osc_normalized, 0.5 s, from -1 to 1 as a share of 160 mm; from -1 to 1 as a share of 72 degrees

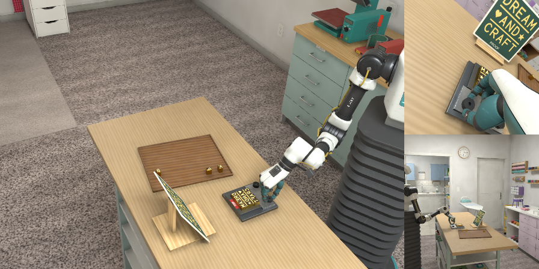R 460 -336 43, 1 1 -100, 84 -55 0, 9, tips 15 30 124, 16 64 125, 7 45 63, -10 43 56, -22 42 51. Base. Camera 1574 3 1204, -68 -40 -61, -53 85 4

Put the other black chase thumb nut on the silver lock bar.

[0.002, -0.003, -0.001, -0.002, -0.001, -0.116, 1.00, 0.000, 0.000, 0.000, 0.000, 0.000, 0.000, 0.000, 0.000, 0.000, 0.000, 0.000, 0.000, 0.000, 0.000, 0.000, 0.000, 0.000, 0.000]
